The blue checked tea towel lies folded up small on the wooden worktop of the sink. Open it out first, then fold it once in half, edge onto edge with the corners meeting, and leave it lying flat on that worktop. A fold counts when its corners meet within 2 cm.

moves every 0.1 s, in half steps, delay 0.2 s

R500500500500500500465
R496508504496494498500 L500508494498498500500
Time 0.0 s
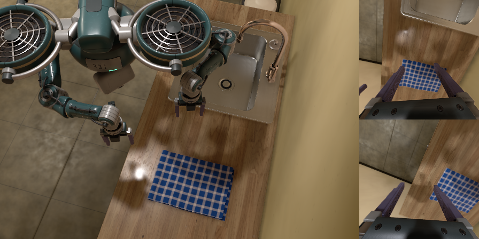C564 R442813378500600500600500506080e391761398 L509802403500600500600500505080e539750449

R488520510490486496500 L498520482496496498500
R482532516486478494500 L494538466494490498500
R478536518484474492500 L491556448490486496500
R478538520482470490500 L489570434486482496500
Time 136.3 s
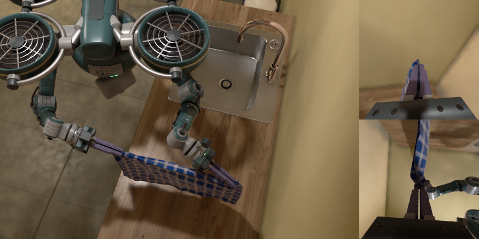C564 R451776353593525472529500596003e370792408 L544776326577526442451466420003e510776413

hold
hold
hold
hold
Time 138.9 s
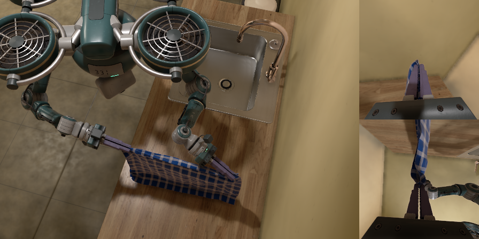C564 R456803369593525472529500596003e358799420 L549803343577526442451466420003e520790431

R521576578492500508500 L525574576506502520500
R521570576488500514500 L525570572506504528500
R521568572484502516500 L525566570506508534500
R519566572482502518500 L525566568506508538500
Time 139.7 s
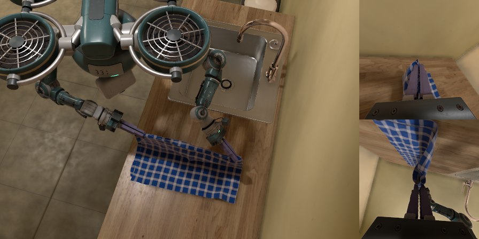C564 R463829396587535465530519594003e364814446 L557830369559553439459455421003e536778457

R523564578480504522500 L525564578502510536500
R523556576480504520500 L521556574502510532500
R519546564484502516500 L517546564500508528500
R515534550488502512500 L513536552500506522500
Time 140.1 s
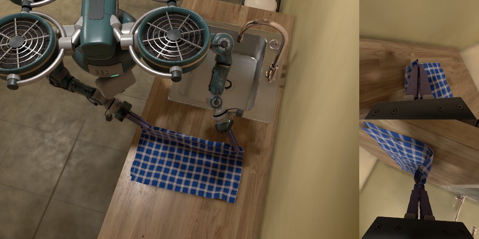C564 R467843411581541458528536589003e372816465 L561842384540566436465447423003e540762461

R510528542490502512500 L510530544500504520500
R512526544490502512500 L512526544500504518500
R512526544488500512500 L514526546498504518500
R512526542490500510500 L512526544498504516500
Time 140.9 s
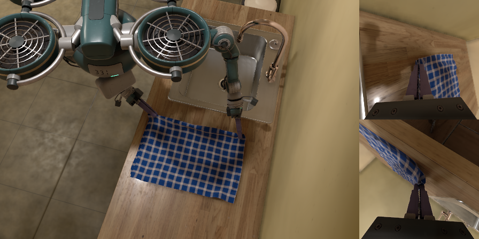C564 R473855430573546449522554581003e385808488 L567855403517573433474438426003e540762462

R508516528494500506500 L504518528500502512500
R504508516496500504500 L502510514
hold
hold
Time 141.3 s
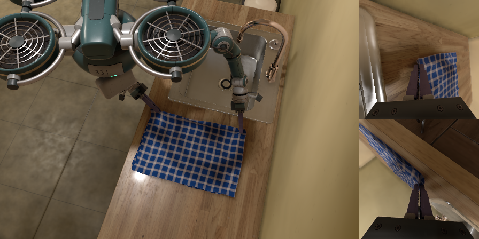C564 R475859437570547447520559578003e393802495 L569859410508574433479436426003e539766464

L500500500
hold
R500500500500500500537 L500500500500500502537
hold
hold
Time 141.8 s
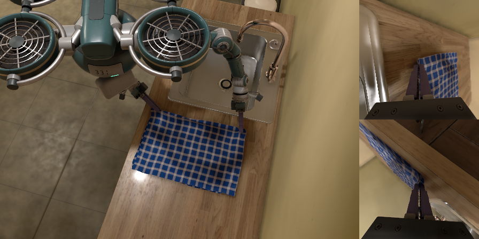C564 R475859437570548446519560578003e393801495 L569859410508574433479436426003e539767464

hold
hold
hold
hold
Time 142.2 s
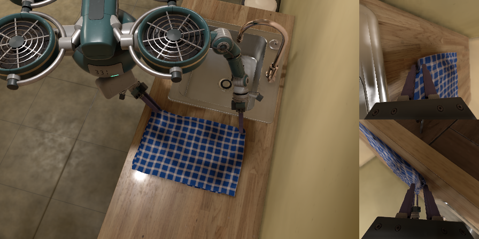C564 R475859437570547446519560578030e393801495 L569859410507574433479436426024e539767464

hold
hold
hold
R496496514 L506490514
R488484522 L508472522502500498500
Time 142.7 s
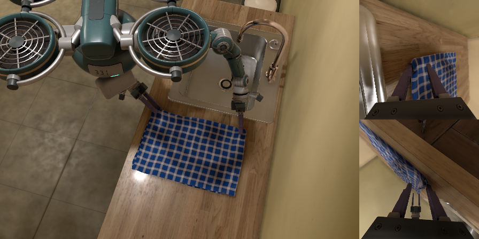C564 R475858436570547446520560577039e393801495 L568858410507574433480435427039e539766464

R478464532 L506450520502504496500
R468450534 L504438508504506492500
R460438542 L498446482508512486500
R452434544 L490462454514518480500
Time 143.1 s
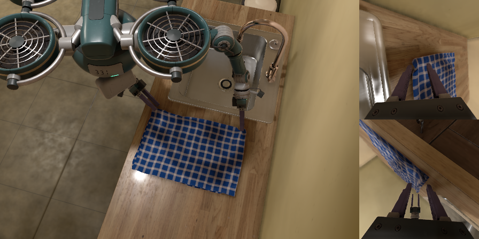C564 R472853441570548446519560578040e388797500 L569852413508574434477436426040e540756461

R452438540 L481476432516524476500
R456446534e452452530 L481480426516524474500
R468462526e454472514 L479486422514524474500
R478476516e460492500 L475492420512522472500
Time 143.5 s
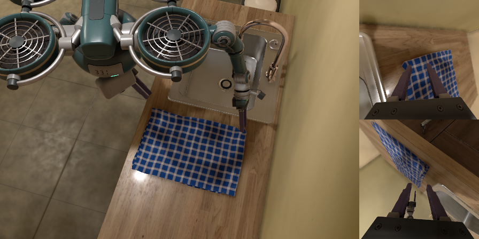C564 R462841450570548447519559578040e377787508 L567844404510579440459448425040e539749457

R488488504 L473502424510518472500
R496494500 L473510428506514474500
L477514434504514474500
L475518434502514474500
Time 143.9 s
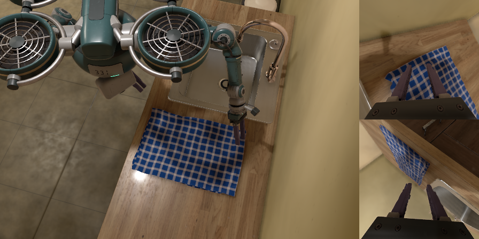C564 R458836452570548446519560578040e372786508 L562844386519581444439465429040e540757458

L469520430502514474500
L465524420504514470500
L461524414504516468500
L459524412502518468500
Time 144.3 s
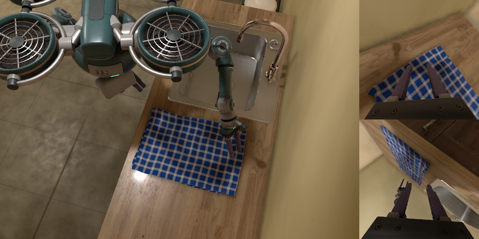C564 R459836452570548446519560578040e372785509 L557847374526578444428477434040e535782458

L463522420502518470500
L471518438502514476500
L480514456500508482500
L490508478500504490500
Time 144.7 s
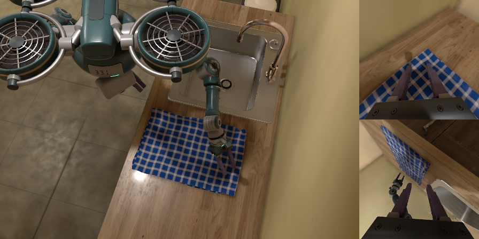C564 R459836452570548446519560578040e372785509 L550851358536573442418495443040e525794445

hold
hold
hold
hold
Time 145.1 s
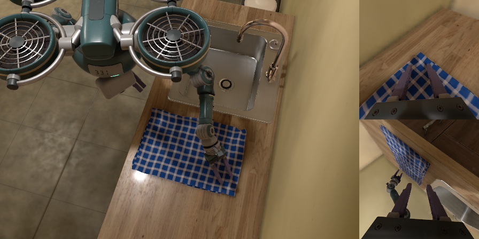C564 R459836452570548446519560578040e372785509 L548853353539571441416500445040e522796442

hold
hold
L502500502
hold
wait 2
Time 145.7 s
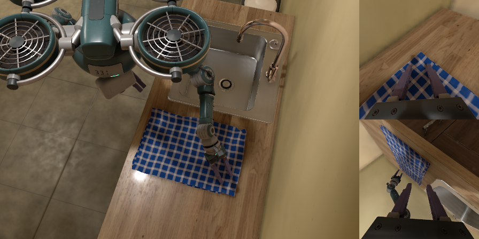C564 R459836452570548446519560578040e372785508 L548853354539571441416500445040e522795443

L498512500e502496494
L498522500e502494490
L500526500e502492488
L500524500e502490486
L500524500e502488484
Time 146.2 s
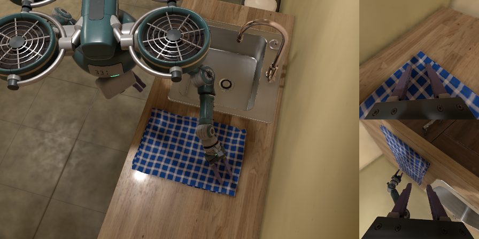C564 R459836452570548446519560578040e372786508 L548856354539571441416500445040e523795441

L502524500e502488484
L502522500e502488484
L502518500e502488484
R500500500 L500510500e500490490
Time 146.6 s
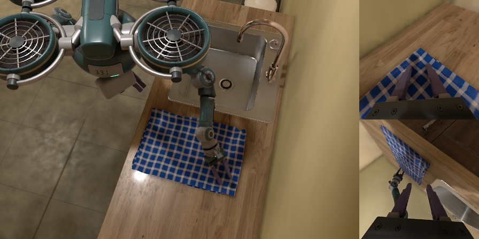C564 R459836452570548446519560578040e372786509 L548861354539571441416500445040e523792438

hold
hold
hold
L500504502500500500497
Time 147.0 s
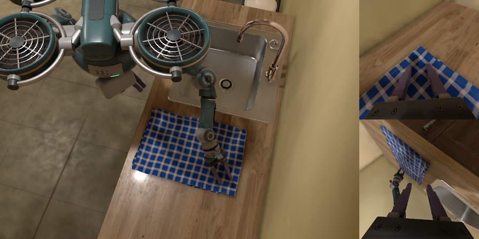C564 R459836452570548446519560578040e372785509 L548862353539571441416500445040e523791437

hold
hold
L498504502502500500500
hold
L498504502502500500497
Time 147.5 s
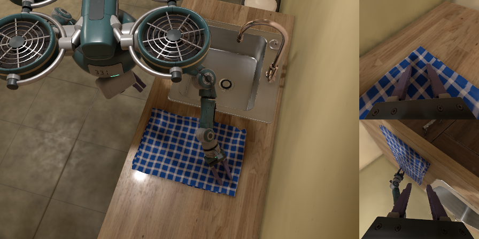C564 R459836452570548446519560578040e372785509 L548862353539570441416500445038e523791437

hold
L498504502500500500497
hold
L498504502500500500497
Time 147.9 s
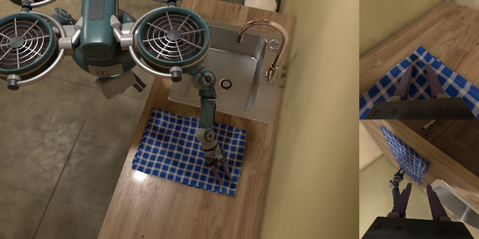C564 R459836452570548446519560578040e372785509 L548862353539571441417500445032e523791437

hold
L498504502502500502497
hold
L498504502502500500497
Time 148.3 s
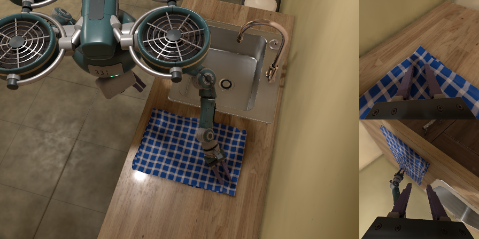C564 R459836452570548446519560578040e372785509 L548862353539570441417500445026e523791437

hold
L498504500500502500497
hold
L498504502500500500497
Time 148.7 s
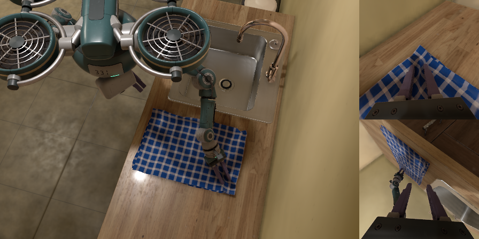C564 R459836452570548446519560578040e372785509 L548862353539571441417500445021e523791437

hold
L498504502502500500497
hold
L498504502502500500497
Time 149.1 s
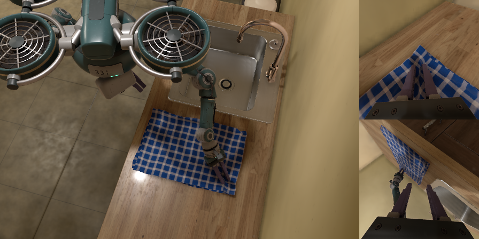C564 R459836452570548446519560578040e372785509 L548862353539570441416500445015e523791437

hold
L498504502500500502497
hold
L500504502500500500497
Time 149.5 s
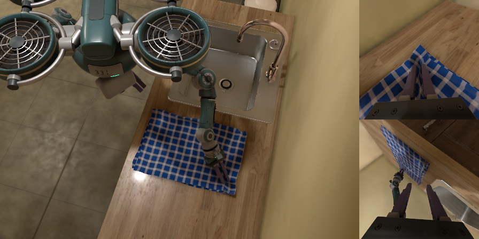C564 R459836452570548446519560578040e372785509 L548862353539571441417500445009e523791437

hold
L498504502502500500497
hold
hold
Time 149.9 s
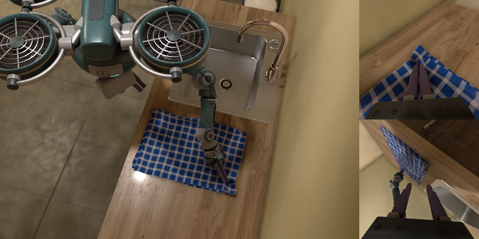C564 R459836452570548446519560578040e372785509 L548862353539570441417500445002e523791437

L498504502500500500507
hold
hold
hold
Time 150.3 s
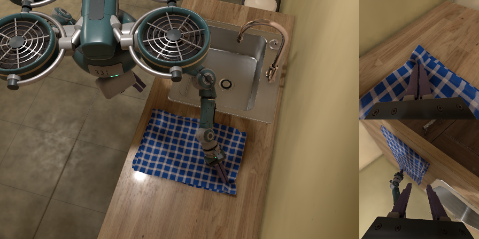C564 R459836452570548446519560578040e372785509 L548862353539570441417500445002e523791437

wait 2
L494498504
L488492502e508490500
L476492496500504502500e512474486
L478494496e514458474
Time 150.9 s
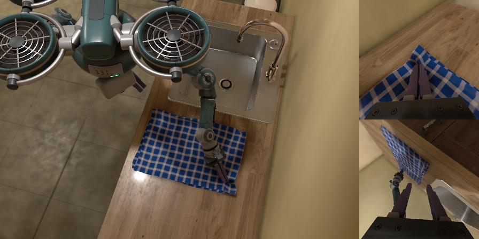C564 R459836452570548446519560578040e372785509 L547861354539571441417500445002e524790437

L488502506502500500500e510454468
L496510512e504458466
L502512510502498500500e496466468
Le496480480
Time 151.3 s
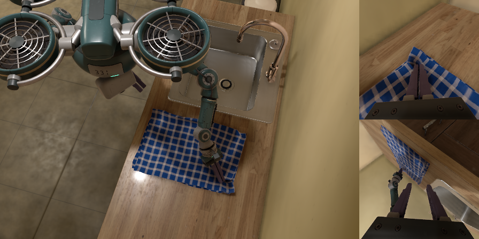C564 R459836452570548446519560578040e372785509 L544861354538571441416500446002e526782431

hold
hold
hold
hold
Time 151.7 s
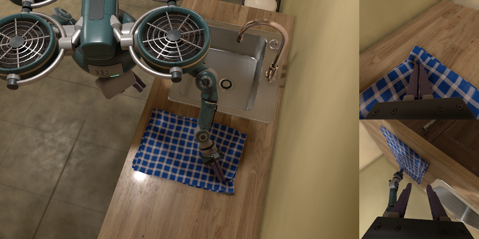C564 R459836452570548446519560578040e372785509 L545862355539571441416500445002e525780429

L500502502500500500534
hold
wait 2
L500502500
hold
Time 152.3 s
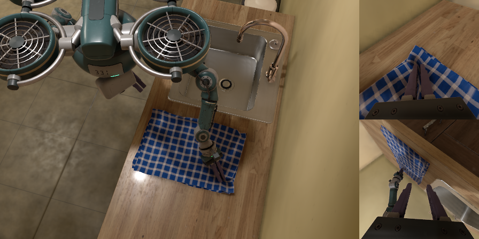C564 R459836452570548446519560578040e372786508 L545862355539571441416500445015e525780429

hold
hold
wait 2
L498488502
L498472502
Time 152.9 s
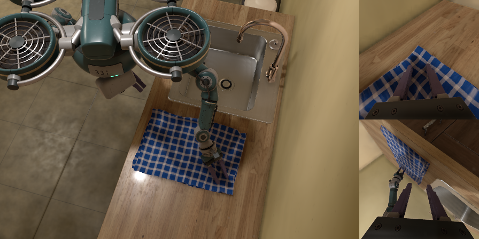C564 R459836452570548446519560578040e372786508 L545862355539571441416500445036e525780429

L500458502
L500454506
L498450518
L498448534
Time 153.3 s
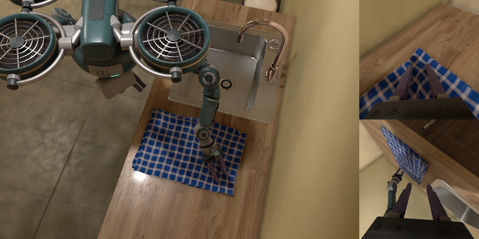C564 R459836452570548446519560578040e372786509 L544853356539571441416500445036e529775431

L499444554
L497440568
L495440570
L495448562
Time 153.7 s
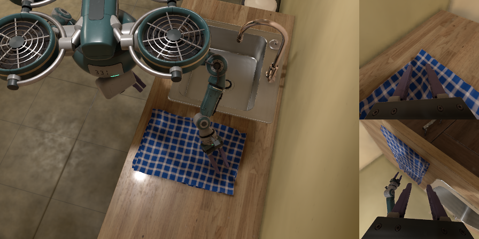C564 R459836452570548446519560578040e372786508 L543842367539571441416500445036e536768443

L496462548
L498476534
L500488516
hold
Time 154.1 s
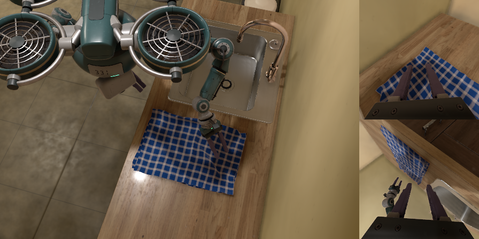C564 R459836452570548446519560578040e372786508 L543835376539571441416500445036e539763454

hold
hold
hold
hold
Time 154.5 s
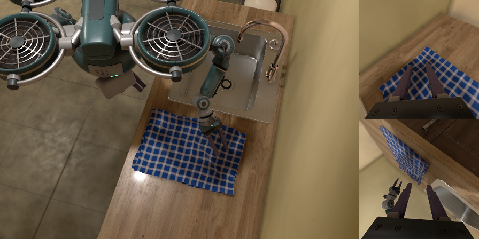C564 R459836452570548446519560578040e372786508 L543834376539571441416500445036e539763454

hold
hold
hold
hold
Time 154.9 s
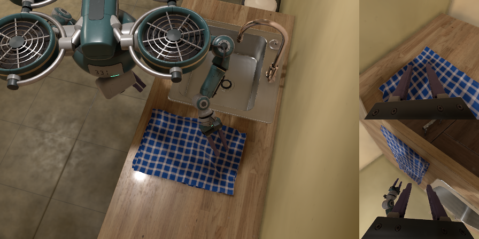C564 R459836452570548446519560578040e372785509 L543834376539571441416500445036e539763454

hold
hold
hold
hold
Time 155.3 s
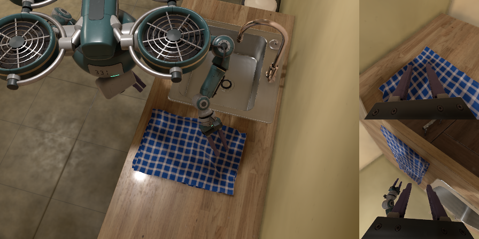C564 R459836452570548446519560578040e372785509 L543834376539571441416500445036e539763454

done
